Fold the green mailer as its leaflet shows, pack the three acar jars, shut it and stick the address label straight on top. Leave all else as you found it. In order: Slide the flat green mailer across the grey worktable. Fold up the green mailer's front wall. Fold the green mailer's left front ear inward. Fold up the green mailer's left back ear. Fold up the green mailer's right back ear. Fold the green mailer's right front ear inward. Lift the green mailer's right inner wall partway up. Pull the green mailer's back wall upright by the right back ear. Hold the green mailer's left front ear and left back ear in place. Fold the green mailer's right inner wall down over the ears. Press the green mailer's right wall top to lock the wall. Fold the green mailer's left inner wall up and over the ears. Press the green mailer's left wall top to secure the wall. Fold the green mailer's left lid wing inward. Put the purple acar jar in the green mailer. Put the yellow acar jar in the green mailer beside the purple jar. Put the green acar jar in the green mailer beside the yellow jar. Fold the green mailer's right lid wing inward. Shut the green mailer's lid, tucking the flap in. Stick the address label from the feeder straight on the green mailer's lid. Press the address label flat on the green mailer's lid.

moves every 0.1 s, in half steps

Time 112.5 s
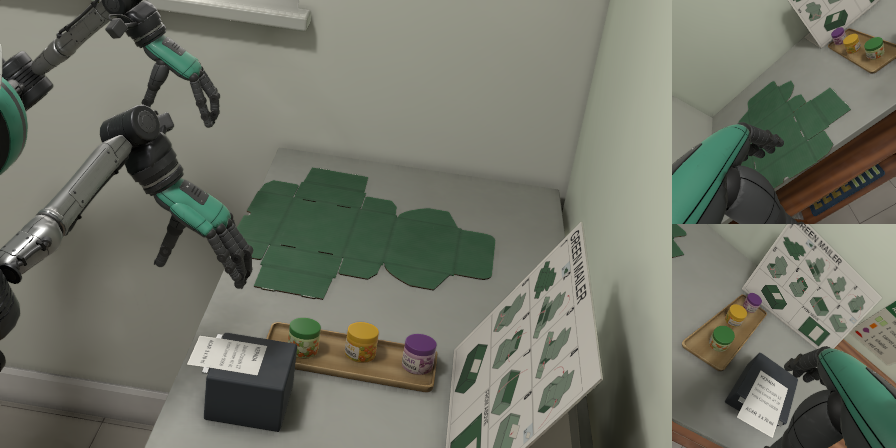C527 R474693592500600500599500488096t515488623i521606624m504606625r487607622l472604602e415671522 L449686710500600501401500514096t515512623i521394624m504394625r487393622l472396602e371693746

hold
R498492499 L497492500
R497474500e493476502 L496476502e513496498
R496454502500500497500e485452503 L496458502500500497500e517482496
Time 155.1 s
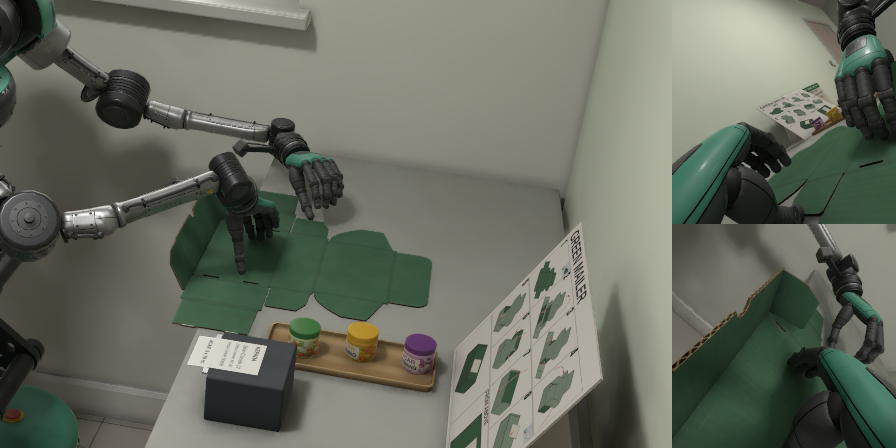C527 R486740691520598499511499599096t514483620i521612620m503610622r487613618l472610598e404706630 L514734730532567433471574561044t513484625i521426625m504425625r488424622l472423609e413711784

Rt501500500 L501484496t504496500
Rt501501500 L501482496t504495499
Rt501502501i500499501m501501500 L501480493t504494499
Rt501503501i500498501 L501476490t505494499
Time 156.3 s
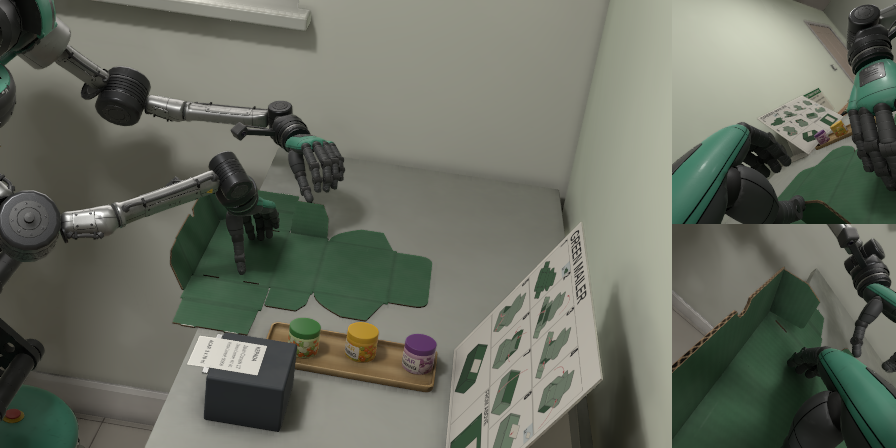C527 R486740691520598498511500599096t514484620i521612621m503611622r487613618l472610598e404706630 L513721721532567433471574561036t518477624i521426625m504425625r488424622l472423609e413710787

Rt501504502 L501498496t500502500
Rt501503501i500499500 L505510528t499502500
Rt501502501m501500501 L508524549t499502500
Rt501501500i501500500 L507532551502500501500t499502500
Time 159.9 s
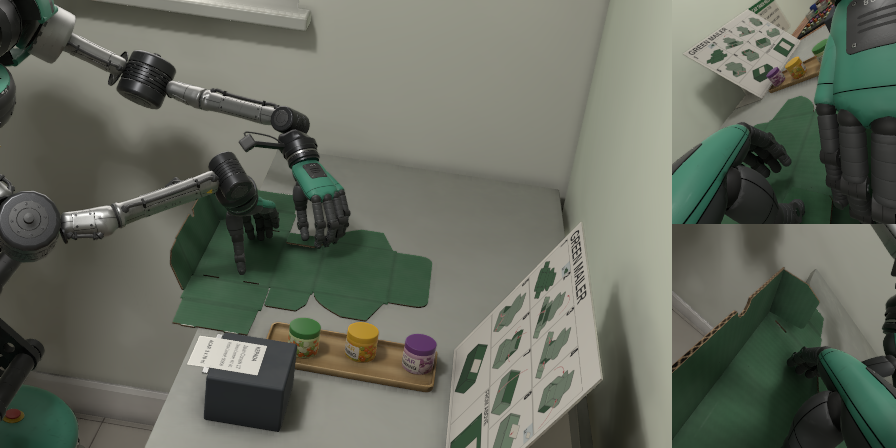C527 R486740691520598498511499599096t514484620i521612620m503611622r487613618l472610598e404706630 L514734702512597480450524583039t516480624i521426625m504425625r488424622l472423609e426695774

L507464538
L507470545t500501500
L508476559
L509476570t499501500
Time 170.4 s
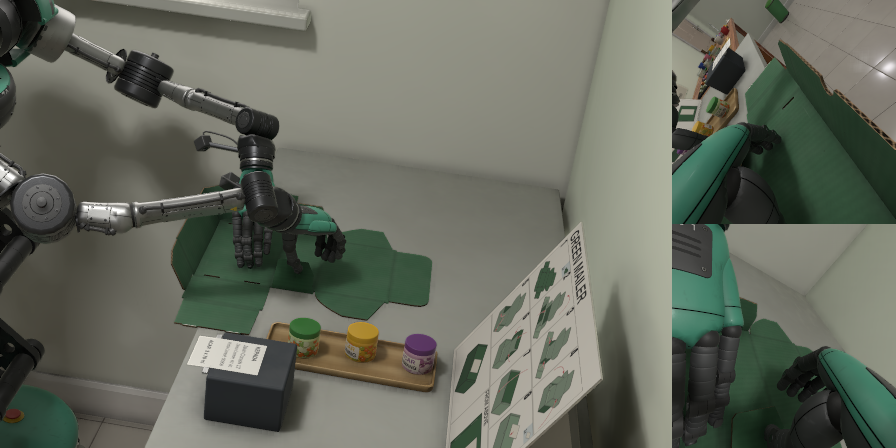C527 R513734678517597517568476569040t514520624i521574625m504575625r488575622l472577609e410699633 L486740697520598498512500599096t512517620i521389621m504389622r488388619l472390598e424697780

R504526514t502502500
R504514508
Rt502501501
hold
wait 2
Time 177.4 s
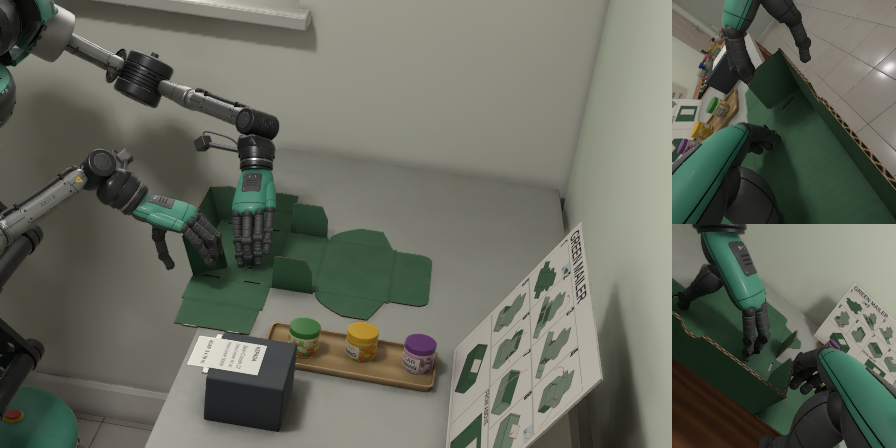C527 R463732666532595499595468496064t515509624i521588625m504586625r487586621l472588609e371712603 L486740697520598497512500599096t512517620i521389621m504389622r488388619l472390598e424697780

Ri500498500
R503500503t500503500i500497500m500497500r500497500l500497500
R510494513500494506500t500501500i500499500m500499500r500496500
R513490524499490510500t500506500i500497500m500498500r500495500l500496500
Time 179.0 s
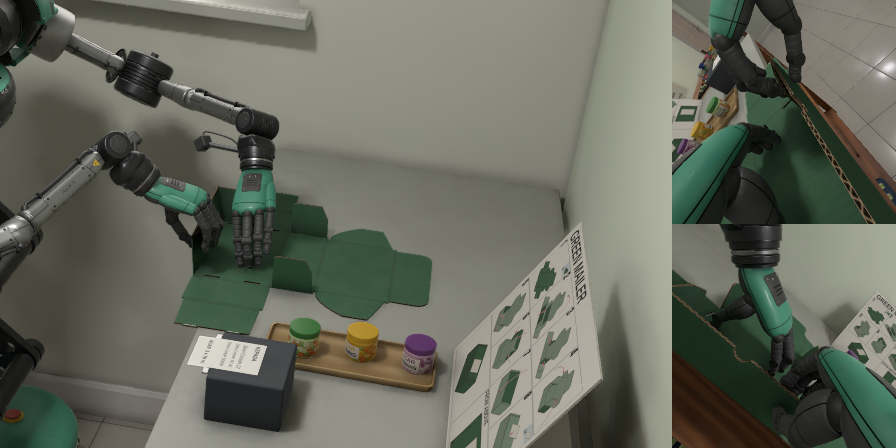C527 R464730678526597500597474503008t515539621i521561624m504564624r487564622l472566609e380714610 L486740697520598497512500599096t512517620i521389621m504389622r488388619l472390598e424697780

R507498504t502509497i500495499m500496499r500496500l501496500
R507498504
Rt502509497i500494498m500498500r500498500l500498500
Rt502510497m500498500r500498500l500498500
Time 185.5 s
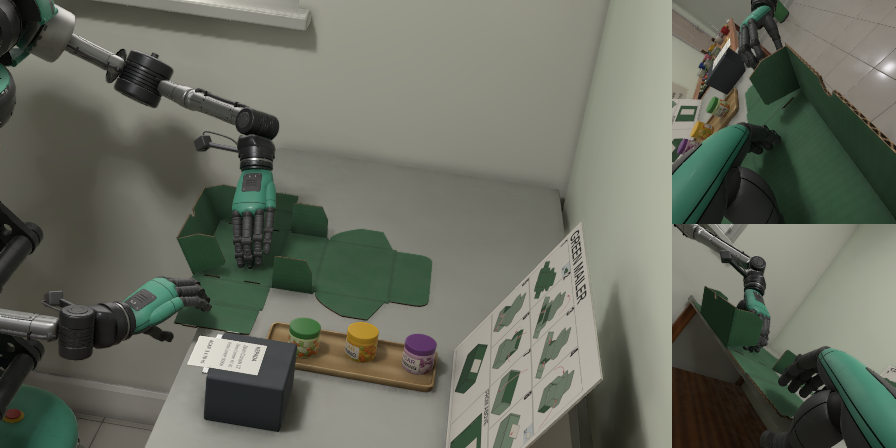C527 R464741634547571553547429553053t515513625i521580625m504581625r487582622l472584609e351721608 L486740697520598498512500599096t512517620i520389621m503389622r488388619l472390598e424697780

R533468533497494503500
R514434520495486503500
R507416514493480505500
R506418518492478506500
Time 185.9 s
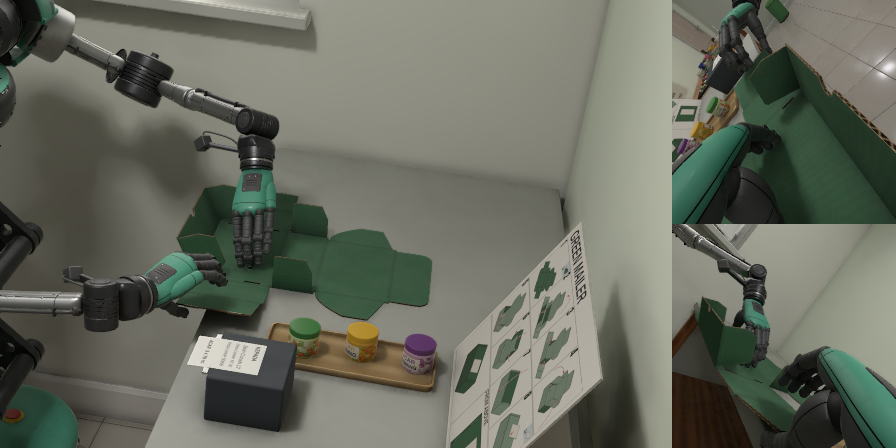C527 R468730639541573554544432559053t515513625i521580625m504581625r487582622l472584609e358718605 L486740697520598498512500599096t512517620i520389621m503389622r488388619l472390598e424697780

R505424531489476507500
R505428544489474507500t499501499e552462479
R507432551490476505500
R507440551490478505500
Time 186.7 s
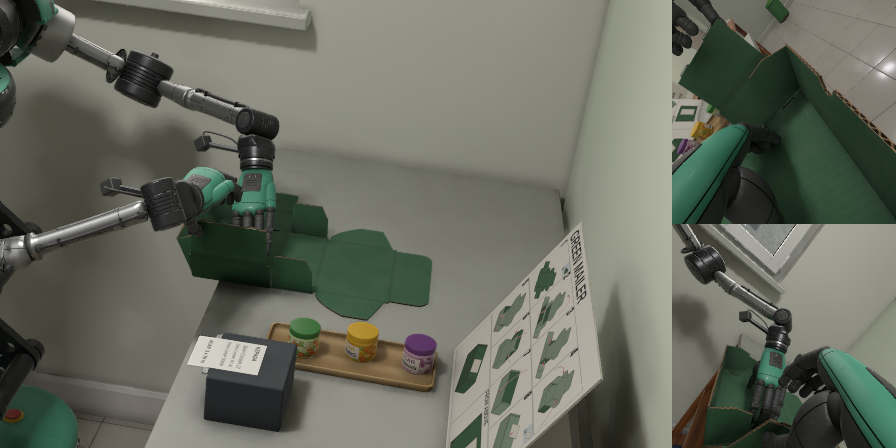C527 R469705661516584552525446580053t514512624i521580625m504581625r487582622l472584609e381706604 L486740697520598497512500599096t512517620i520389621m503389622r488388619l472390598e424697780

R509480573490478502500
R507486566493482502500
R505492544494488500500t501502501
R501498514499496502500
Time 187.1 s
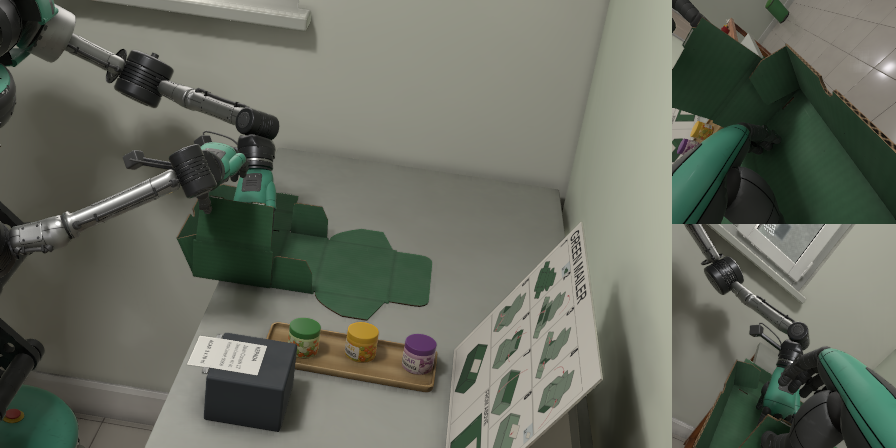C527 R470702674508587548514451586053t515513624i521580625m504581625r487582622l472584609e392704610 L486740697520598497512500599096t512517620i520389621m504389622r488388619l472390598e424697780

R498508465506510500500
R496516424510520498500
R496518402511524496500t500501500e432510456
R496514405511524496500e437504460
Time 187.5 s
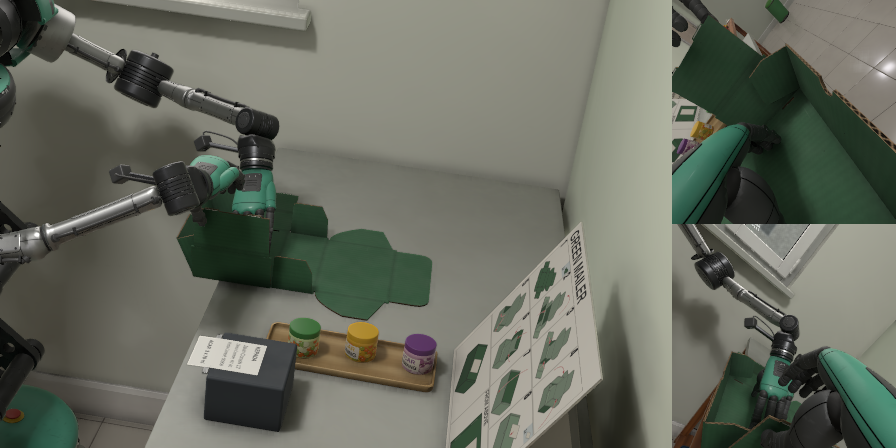C527 R469704661515585551523447581052t515514625i521580625m504581625r487582622l472584609e383706604 L486740697520598498512500599096t512517620i520389621m503389622r488388619l472390598e424697780

R494506408510520498500
R494498408508516499500t500500499
R494496417506514500500t500499499
R496498431504512498500
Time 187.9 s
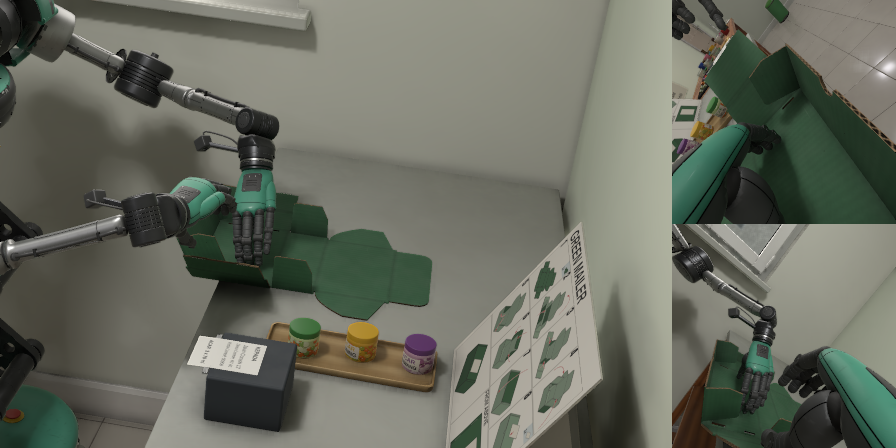C527 R467704643523581554532441574052t515514624i521580625m504581625r487582622l472584609e373705598 L486740697520598497512500599096t512517620i520389621m503389622r488388619l472390598e424697780

R498500459
hold
R504500498
hold
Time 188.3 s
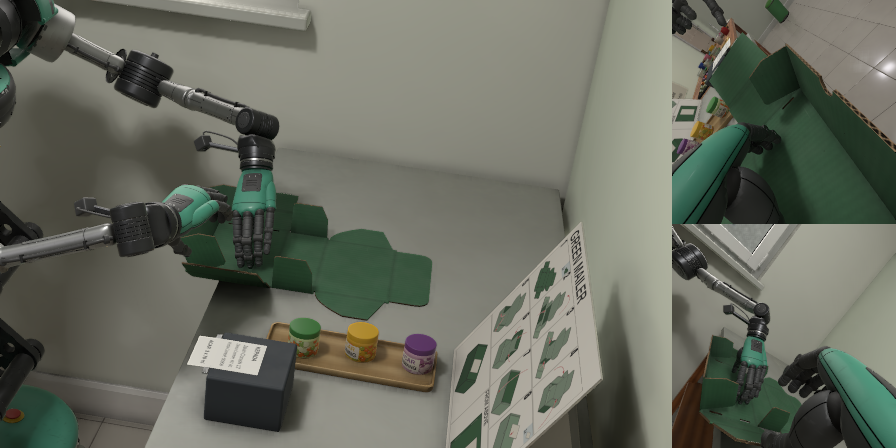C527 R467704638525580554533440573053t515513624i521580625m504581625r487582622l472584609e371705597 L486741697520598497512500599096t512517620i520389621m503389622r488388619l472390598e424697780

R506502502t500502500i500499500m500498500r500498500l500499500
R527510520487496500500t500505500i500498500m500499500l500498500
R556518539474492499500t500502500m500498500l500499500
R574524552466488497500t500503500i500498500r500498500l500498500
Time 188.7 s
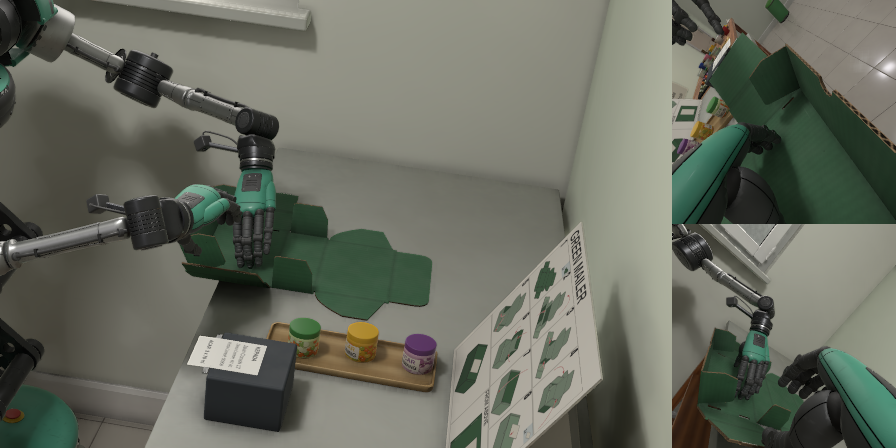C527 R472706641524584548531447579048t515516624i521579625m504579625r487580622l472582609e378703599 L486741697520598497512500599096t512517620i520389621m503389622r488388619l472390598e424697780

R575526553466488497500t500509499i500495499m500496499r500497500l500497500
R574524555464488496500t500501500i500499500m500499500r500497500
R573524554464490496500t500506500i500496500m500498500r500497500l500497500
R575526553464490496500t499498501i500500501l500499500
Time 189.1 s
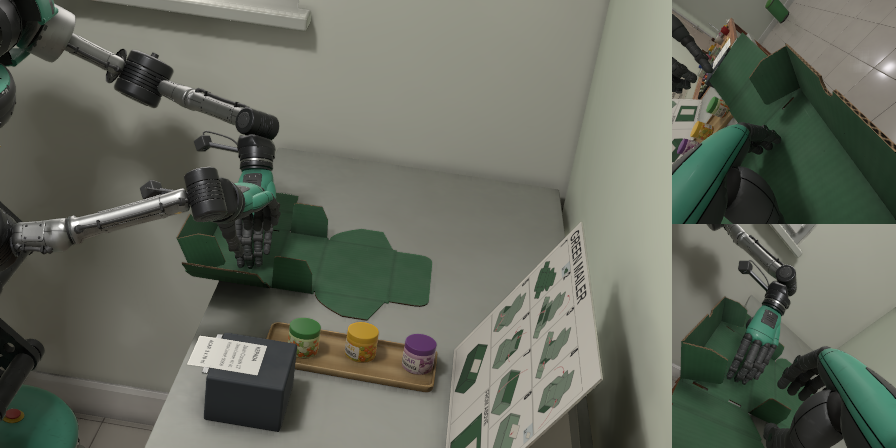C527 R487711651523593528523467592041t515520624i521576625m504577625r488577622l472579609e395698608 L486741697520598497512500599096t512517620i520389621m503389622r488388619l472390598e424697780

R574528552466490497500t500502500i500499500r500497500l500497500
R570526551467488496500t500508498i500495499m500497499
R563524546470490495500t500501500i500497500m500496500r500497500l500497500
R553524537474492496500t500502500m500499500
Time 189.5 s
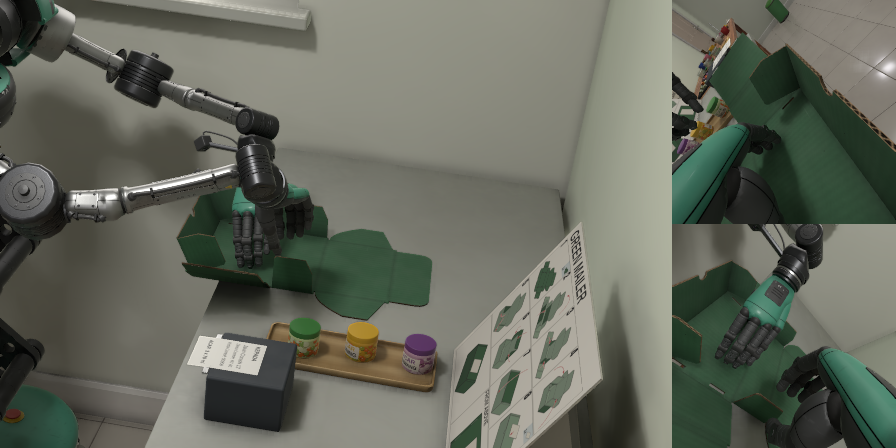C527 R501716660523597508515489598032t515526623i521571625m504573625r488573622l472576609e410689622 L486741697520598497512500599096t512517620i520389621m503389622r488388619l472390598e424697780

R542526528481494497500t500497501r500498500
R531532519487496497500t500499500i500499500m500500501r500498500l500497500
R524538512491498498500t501507499i500495499m500497500r500495500l500495500
R518550507t500503500i500496500m500496500l500497500
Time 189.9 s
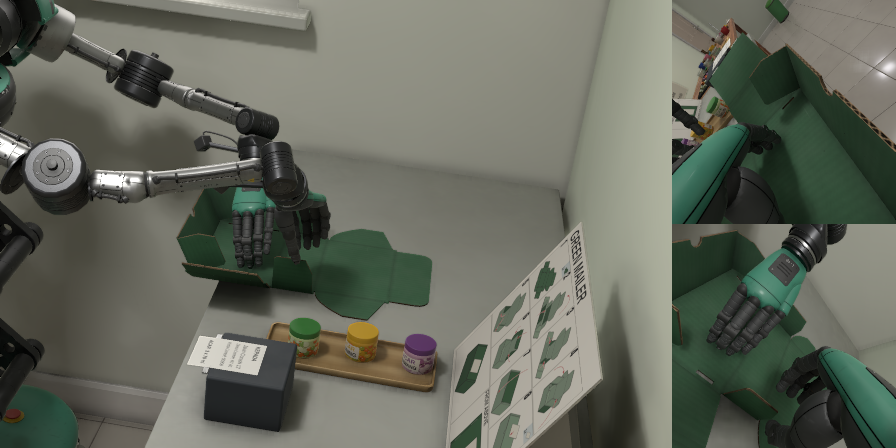C527 R508722664524597498512499599031t515525624i521570625m504573625r488570622l472572609e416684632 L486741697520598498512500599096t512517620i520389621m503389622r488388619l472390598e424697780

R513554503t500502501i500496500m500495500l500497500
R507540501t499497501i500501500m500499500
Rt500508498i500496499m500498499
Rt500501500i500499500m500498500
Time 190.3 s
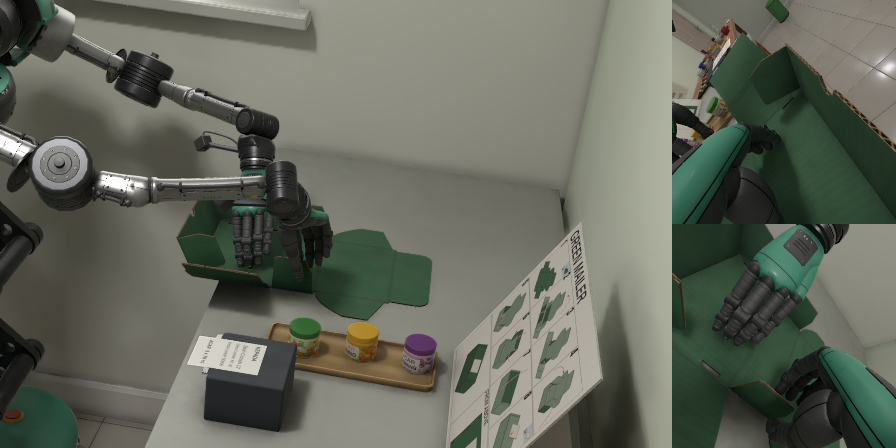C527 R510730665524597498512500599025t515528624i521567625m504569625r488567622l472569609e417685635 L486741697520598497512500599096t512517620i520389621m503389622r488388619l472390598e424697780

Rt500504499i500499500m500499500r500496500l500496500
R503502500t500497501i500501501r500498500l500498500
Rt500501501i500497501m500496501r500497500l500497500
Ri500496500m500496500r500498500
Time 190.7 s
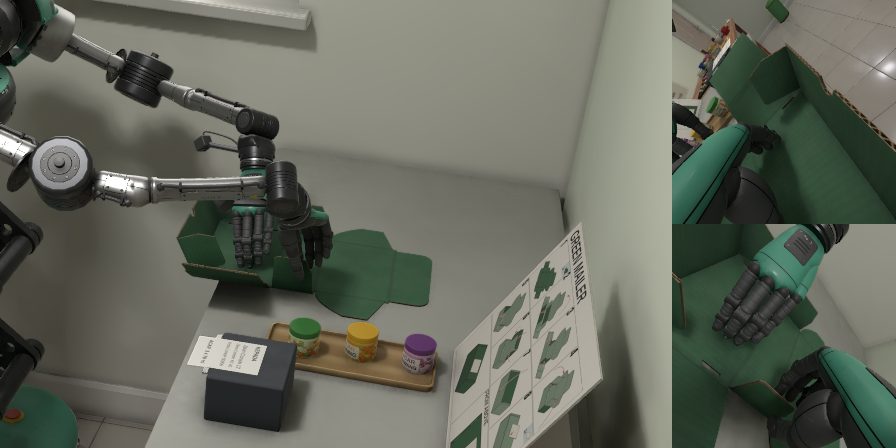C527 R510730665524597498512499599022t515529624i521566626m504567625r488564622l472567610e417684636 L486741697520598497512500599096t512517620i520389621m503389622r488388619l472390598e424697780

Rt500501500i500498500m500498500
Rt501510498i500494499m500497499
Rt500502500i500498500m500498500r500498500l501497500
Rt499503500i500496500m500495500r500496500l501496500
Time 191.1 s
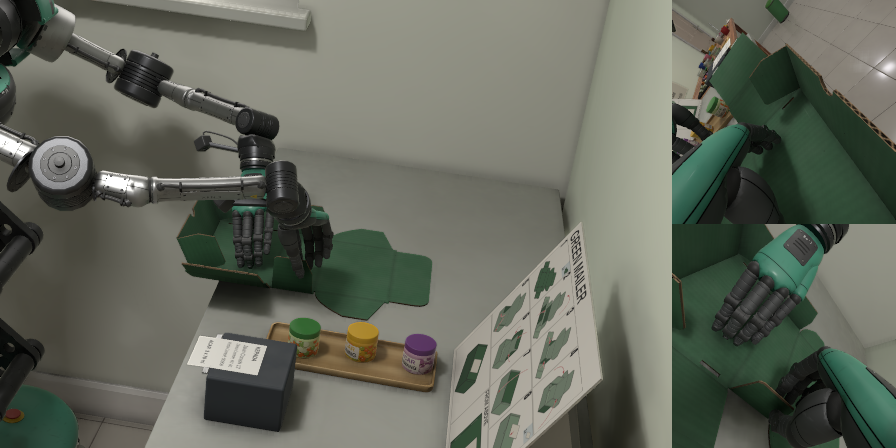C527 R510730665524597498512499599011t516535624i521560625m504562625r488562622l472564610e417684636 L486741697520598498512500599096t512517620i520389621m503389622r488388619l472390598e424697780

Rt499499500i500499500m500500501
Rt500508497i500495498m500498499
Rt500503500i500497500m500496500r500497500l500497500
Rt500501501i500497501m500495500r500495500l500495500
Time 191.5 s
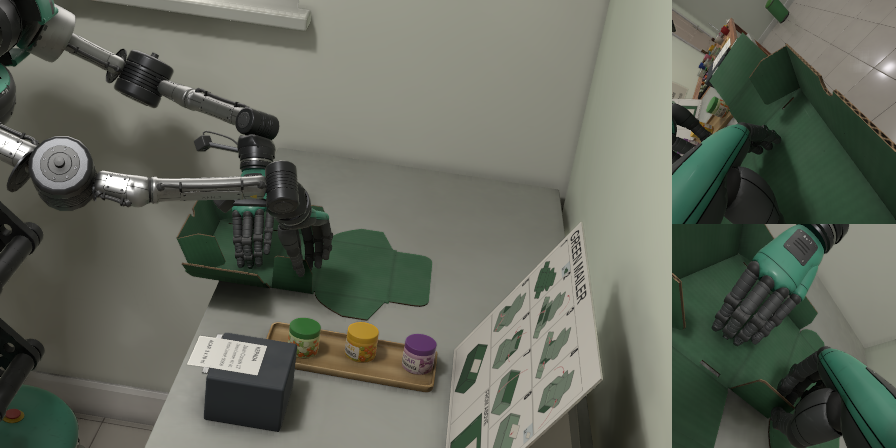C527 R510730665524597498512499599004t515539623i521556624m504559625r488558622l473561610e417684636 L486741697520598498512500599096t512517620i520389621m503389622r488388619l472390598e424697780

Rt500499502i500498501m500496500r500495500l500494500
Rt500502501i500495500m500495500r500494500l500494500
Rt500504500i500495500m500495500
Rt500503500i500498500m500498500
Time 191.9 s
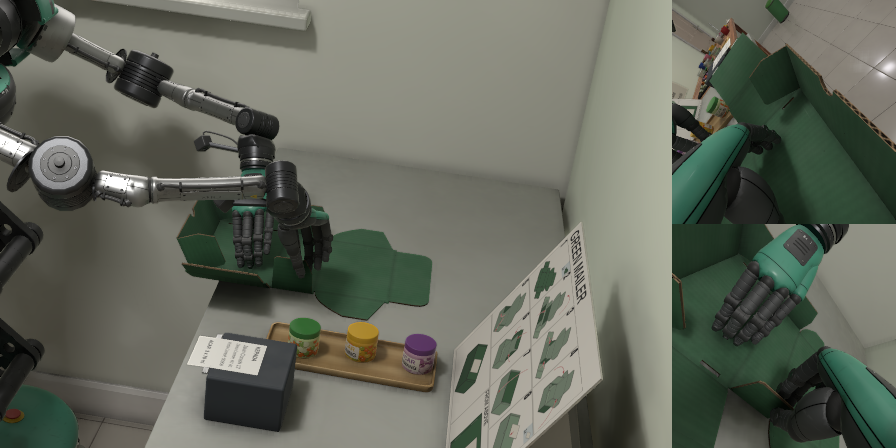C527 R510730665524597498512499599001t515538625i521553626m504554626r488551622l473553610e417684636 L486741697520598498512500599096t512517620i520389621m503389622r488388619l472390598e424697780

Rt501511496i499495497m500499498r500497500l500497500
Rt502521491i499490495m500497497
Rt503526488i499486494m500494497
Rt503523490i499485494m501493497
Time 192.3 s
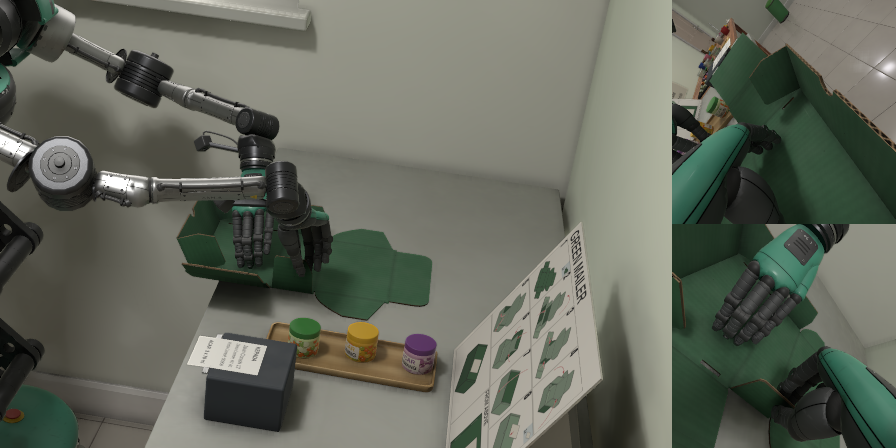C527 R510730665524597498512499599000t515542624i521554626m504555625r488549622l472551610e417684636 L486741697520598497512500599096t512517620i520389621m503389622r488388619l472390598e424697780

Ri499484493m501492496
hold
R502500501
R492492501498500493500
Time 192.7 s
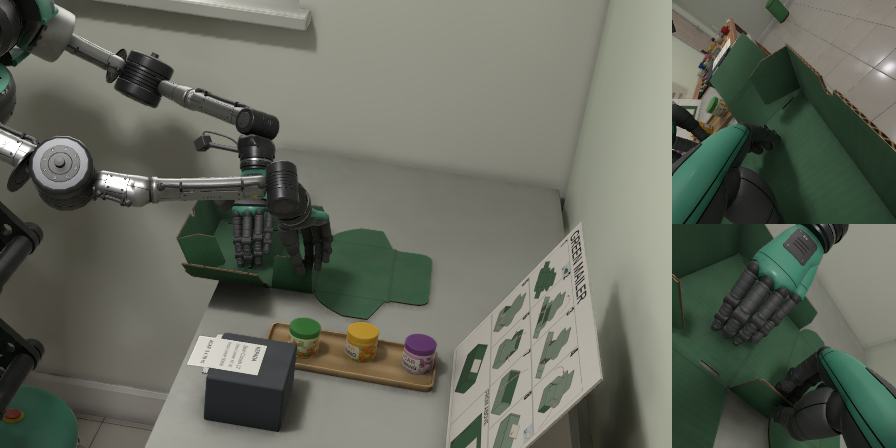C527 R510730665524597498512499599000t516541624i524553626m504554625r488549622l473550610e417684636 L486741697520598498512500599096t512517620i520389621m503389622r488388619l472390598e424697780

R480484502496500486500
R470480501497500482500e459542431
R466480503500500482500
R464482506500500482500
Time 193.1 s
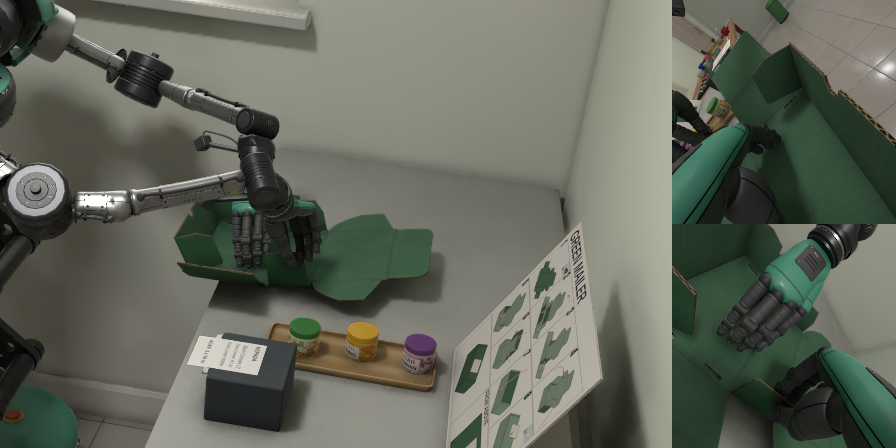C527 R505726665536593495512500599000t516541624i524553626m504554624r488549622l472550610e409693623 L486740696519598497512500599096t513517620i521388621m505388621r488388619l472390598e424697780

R464486506499500483500
R462490507499498483500
R462492507500498482500t503523489m500494498
R462496507500500482500
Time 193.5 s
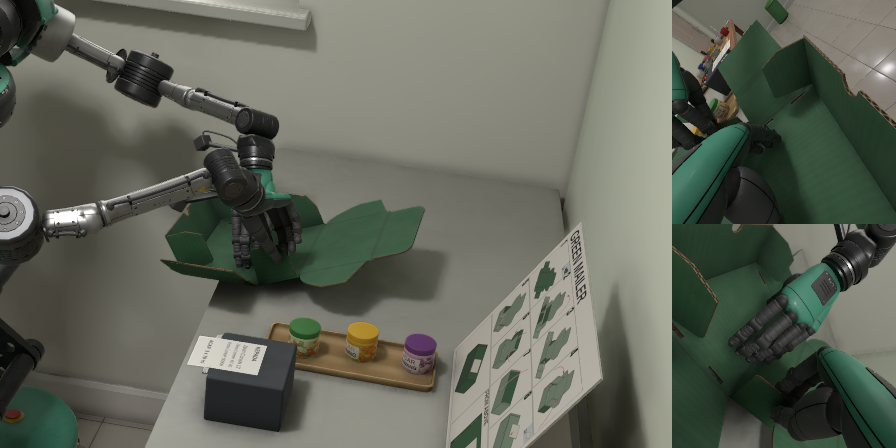C527 R498725665548587494512500599000t516541624i524553626m504553624r488549622l473550610e400698614 L486740696519598498513500599096t514518620i521388621m505386621r488388619l472390598e424697780

R461498509499500483500
R461504509497498482500
R464506509498498480500i496483492
R475504508
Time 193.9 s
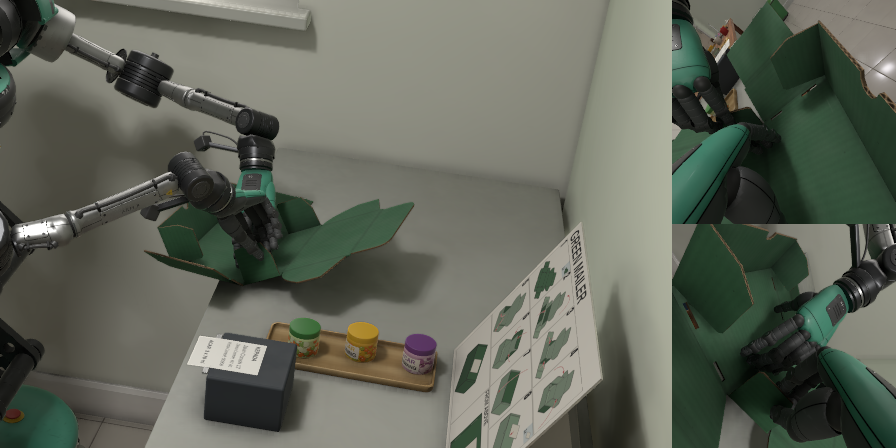C527 R491725666560580492512501599000t516540624i525553626m504552625r488549622l473550610e390703607 L486741697519598498512500599096t515519620i521388621m505386621r488388619l472390598e424697780

hold
Rt502525489i492483492m501498499
hold
hold
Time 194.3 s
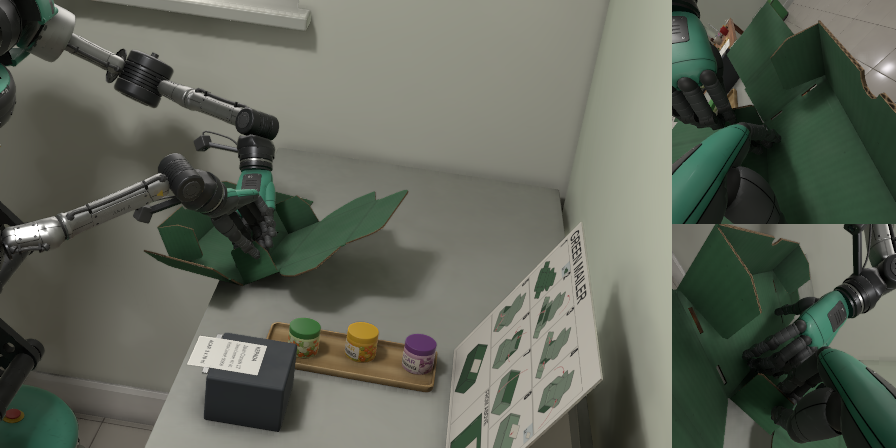C527 R489725667561579492512500599000t514540624i520553626m505552625r488549622l473550610e389703607 L486741697519598498512500599096t515519620i521388621m505386621r488388619l472390598e424697780

Ri500484493m500496498
R502500501500500503500
R510500495503500515500
R516500490504498529500
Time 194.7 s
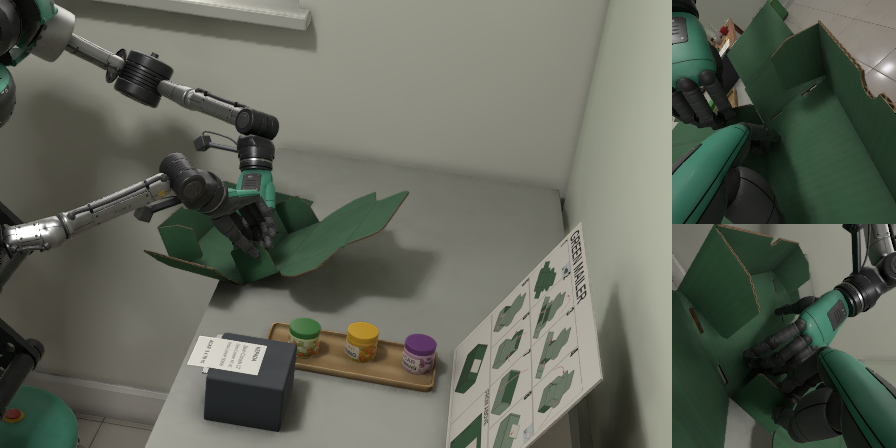C527 R490725666558581493512500599000t514540624i523554626m504552625r488549622l473550610e390702607 L486741697519598498512500599096t515519620i521387621m504386621r488388619l472390598e424697780

R522502487505498538500t506524490i497482492
R523502488505500538500
R527506486503500534500
R533512489502500528500i503485494
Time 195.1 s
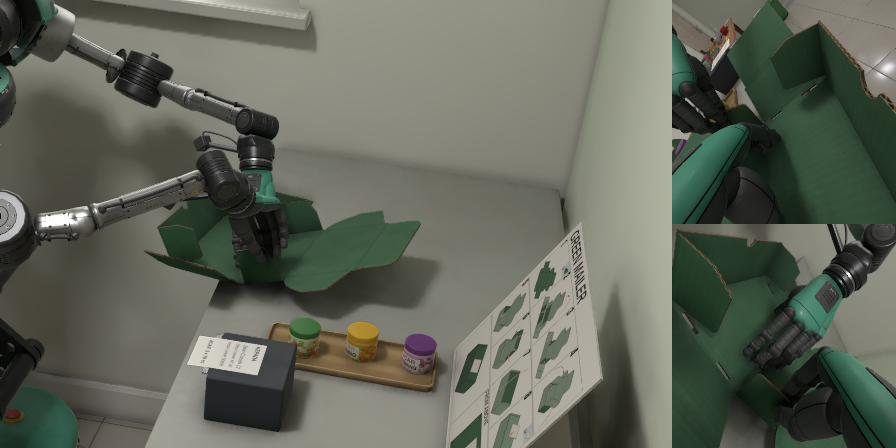C527 R493726663537593496512500599000t515541624i516554626m504553625r488549622l473550610e400698614 L486741697519598498512500599096t515519620i521387621m504386621r488388619l472390598e424697780

R533516492500500521500
R534516497501500514500
R537512500501500508500t503522490i502483493m500495497
R540506505
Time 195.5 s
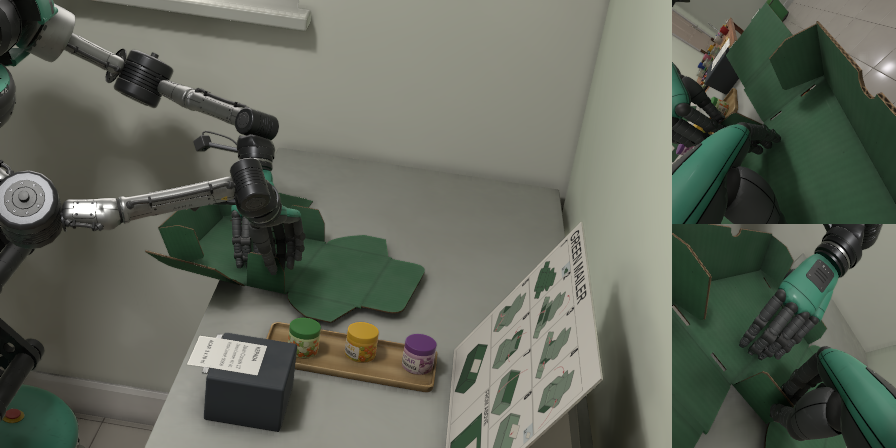C527 R499729662525597497512500599000t517542624i518554626m504553625r488548622l473550610e408693622 L486741697520598498512500599096t515519620i520387621m503386621r488388619l472390598e424697780

R543502508
R543502508
R543502508t501521490
R539500507
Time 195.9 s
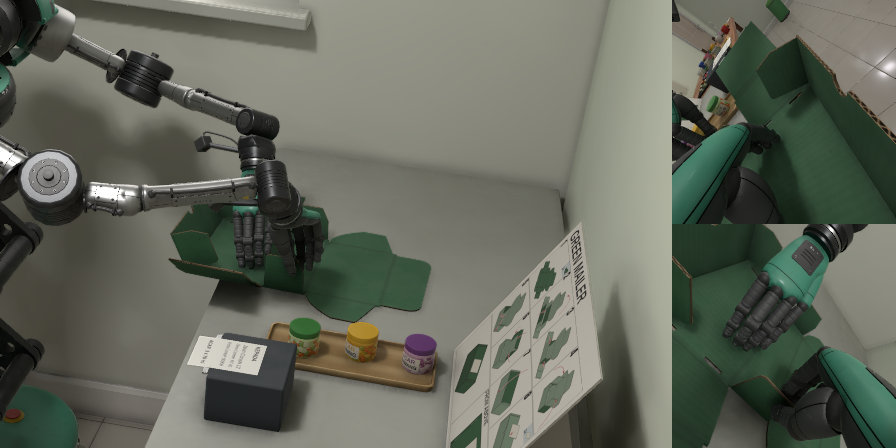C527 R507730664525597498511500599000t516542624i517554626m504554625r488549622l473550610e414687631 L487741697520598498512500599096t512518619i520387621m502387621r488388619l472390598e424697780

R523500504
R507500501 L497518503
R501500498500500500500t500522490 L496522502503502503500
L496528502504502501500
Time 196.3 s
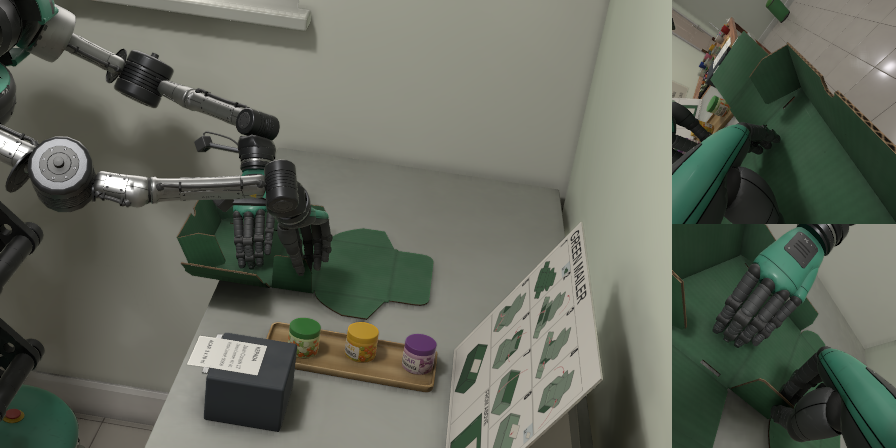C527 R510730665525597498511500599000t516541624i517553626m504554625r488548622l473550610e416684635 L487741697520598498512500599096t511518619i520387621m502387621r488388619l472390598e424697780

hold
L497528503
L497528503505500504500
hold
hold
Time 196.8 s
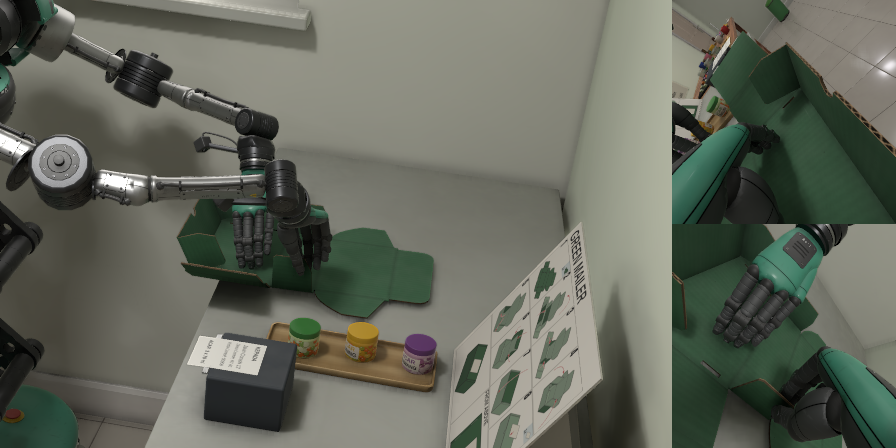C527 R509730665525597498511500599000t515541624i517553626m504554625r488549622l473550610e417684635 L487741697520598498512500599096t511518619i519387621m502387621r488388619l472390598e424697780

R494494500498502493500
R483484501496502486500t499522491
R473482501497502482500
R470482501500502482500
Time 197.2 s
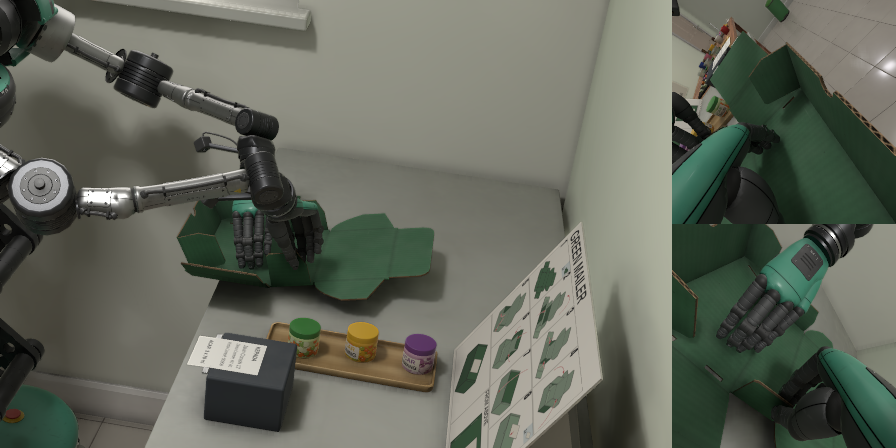C527 R506727665534594495512501599000t515541624i517553626m504554625r488549622l473550610e411691627 L487741697520598498512500599096t511518619i519387621m502387621r488388619l472390598e424697780

R469484503500502482500e460528442
R466486506499500483500t500522490i502483492
R465490504499500483500
R465492504499500483500
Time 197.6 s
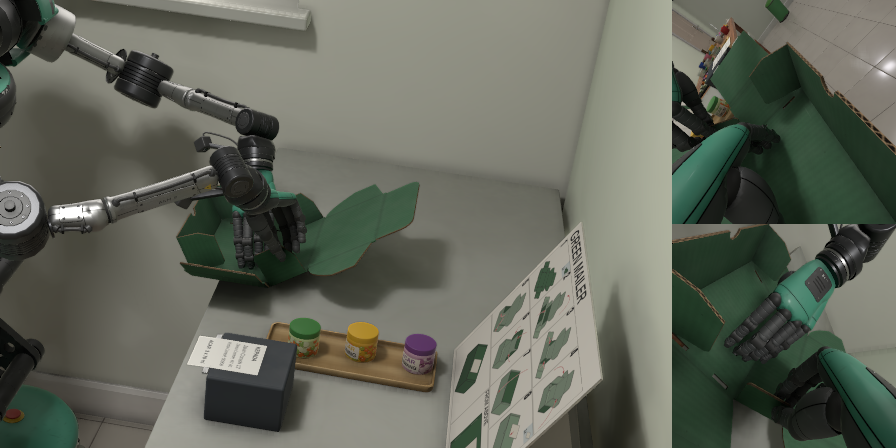C527 R499724666546588494513500599000t514540624i522552625m504553625r488548622l473550610e403696616 L487741697520598498512500599096t511518619i520387621m503387621r488388619l472390598e424697780

R462496505500500484500i499486494
R462500505499500486500 Lt504499501
R462504505497498485500
R465506507497498485500
